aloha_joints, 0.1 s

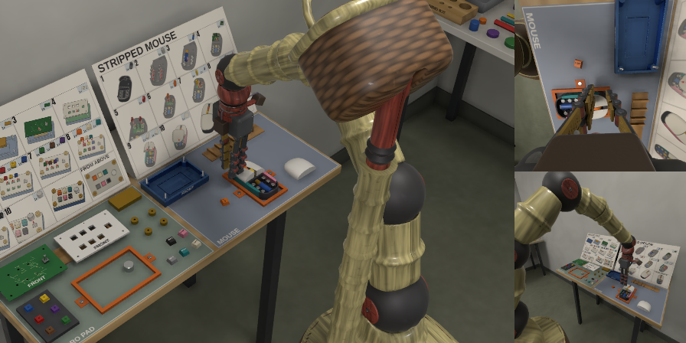R joints 3 17 24 87 -1 52 -103, 630 -35 53, 1 -1 -100, 98 18 0, 24. Torso joints 46. Base. Camera -541 790 1327, 59 -46 -67, -57 -82 6
[0.056, 0.291, 0.424, 1.513, -0.011, 0.904, -1.800, 0.18, 0.046, 0.000, 0.000, 0.000]

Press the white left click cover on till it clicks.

[0.056, 0.298, 0.430, 1.513, -0.009, 0.892, -1.802, 0.18, 0.046, 0.000, 0.000, 0.000]
